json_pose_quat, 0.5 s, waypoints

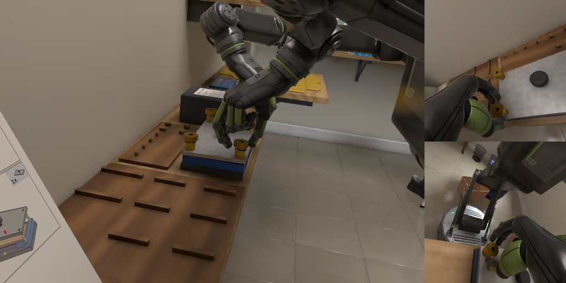R 388 -145 75, -1 1 -100, -92 38 2, 30, tips 15 24 124, 24 69 125, 6 69 125, -10 40 66, -21 39 59. L 392 37 78, 0 0 -100, -94 -33 0, 30, tips 15 -24 124, 24 -69 125, 7 -69 125, -10 -40 66, -21 -39 59. Base. Camera 330 717 327, 15 -92 -35, -98 -20 10
{"right": {"position": [0.388, -0.145, 0.075], "rotation": [0.002, 0.555, -0.832, -0.008], "gripper": 0.030, "thumb": [0.015, 0.024, 0.124], "index": [0.024, 0.069, 0.125], "middle": [0.006, 0.069, 0.125], "ring": [-0.010, 0.040, 0.066], "little": [-0.021, 0.039, 0.059]}, "left": {"position": [0.392, 0.037, 0.078], "rotation": [0.001, 0.816, -0.578, 0.002], "gripper": 0.030, "thumb": [0.015, -0.024, 0.124], "index": [0.024, -0.069, 0.125], "middle": [0.007, -0.069, 0.125], "ring": [-0.010, -0.040, 0.066], "little": [-0.021, -0.039, 0.059]}, "base": [0.000, 0.000, 0.000]}

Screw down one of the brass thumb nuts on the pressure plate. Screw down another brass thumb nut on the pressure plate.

{"right": {"rotation": [0.000, 0.487, -0.873, -0.002], "gripper": 0.024, "thumb": [0.015, 0.025, 0.124], "index": [0.024, 0.065, 0.125], "middle": [0.007, 0.062, 0.126], "ring": [-0.010, 0.040, 0.065], "little": [-0.021, 0.039, 0.058]}, "left": {"position": [0.391, 0.038, 0.078], "rotation": [0.000, 0.769, -0.639, -0.005], "gripper": 0.016, "thumb": [0.015, -0.033, 0.122], "index": [0.023, -0.061, 0.124], "middle": [0.006, -0.062, 0.123], "ring": [-0.010, -0.040, 0.064], "little": [-0.021, -0.040, 0.057]}}
